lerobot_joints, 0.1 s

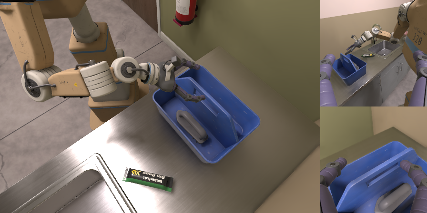R joints -6 36 27 111 -49 -29 150, 476 -458 269, 89 7 -45, 3 -99 -11, 90, tips 0 -53 146, 0 53 147. L joints 46 45 -16 118 -61 40 159, 306 104 521, -17 -98 -7, -98 17 -6, 126, tips 0 75 146, 0 -74 147. Torso joints 744. Camera 358 -795 793, -1 44 -90, 100 -5 -3
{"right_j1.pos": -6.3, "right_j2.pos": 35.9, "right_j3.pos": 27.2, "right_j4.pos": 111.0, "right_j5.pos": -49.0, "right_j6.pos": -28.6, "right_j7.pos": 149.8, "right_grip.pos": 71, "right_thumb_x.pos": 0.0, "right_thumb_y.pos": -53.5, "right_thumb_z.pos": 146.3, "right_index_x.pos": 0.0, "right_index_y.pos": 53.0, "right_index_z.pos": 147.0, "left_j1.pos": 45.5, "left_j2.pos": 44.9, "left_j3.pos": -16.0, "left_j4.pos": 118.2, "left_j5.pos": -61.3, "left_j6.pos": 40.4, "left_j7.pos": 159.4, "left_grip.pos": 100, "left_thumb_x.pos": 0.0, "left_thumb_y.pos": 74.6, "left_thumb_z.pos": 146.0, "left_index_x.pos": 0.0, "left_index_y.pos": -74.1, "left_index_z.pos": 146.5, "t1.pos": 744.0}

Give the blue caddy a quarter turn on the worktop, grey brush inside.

{"right_j1.pos": -0.1, "right_j2.pos": 30.3, "right_j3.pos": 18.4, "right_j4.pos": 114.0, "right_j5.pos": -40.5, "right_j6.pos": -51.6, "right_j7.pos": 149.9, "right_grip.pos": 61, "right_thumb_x.pos": 0.0, "right_thumb_y.pos": -45.5, "right_thumb_z.pos": 146.3, "right_index_x.pos": 0.0, "right_index_y.pos": 44.0, "right_index_z.pos": 147.0, "left_j1.pos": 45.5, "left_j2.pos": 44.9, "left_j3.pos": -16.0, "left_j4.pos": 118.3, "left_j5.pos": -61.3, "left_j6.pos": 40.4, "left_j7.pos": 159.4, "left_grip.pos": 100, "left_thumb_x.pos": 0.0, "left_thumb_y.pos": 74.6, "left_thumb_z.pos": 146.0, "left_index_x.pos": 0.0, "left_index_y.pos": -74.1, "left_index_z.pos": 146.5, "t1.pos": 744.0}
